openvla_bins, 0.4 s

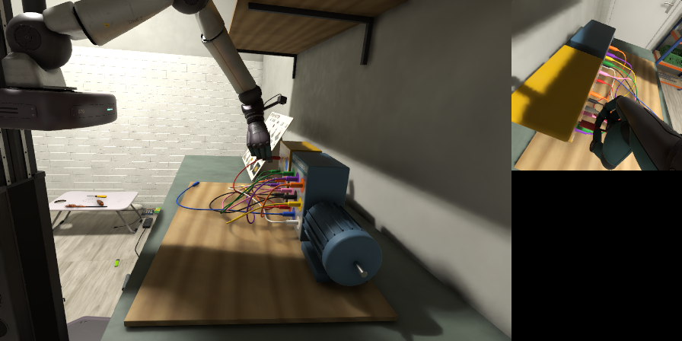R 47 -31 905, 25 85 47, 0 49 -87, 0, tips 16 37 105, 20 53 107, 6 45 63, -10 43 56, -22 42 51. Base. Camera 1154, 6 -96 -26

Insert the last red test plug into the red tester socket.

130 128 128 128 128 128 1 128 128 128 128 128 128 128 128 128 128 128 128 128 128 128 128 128 128
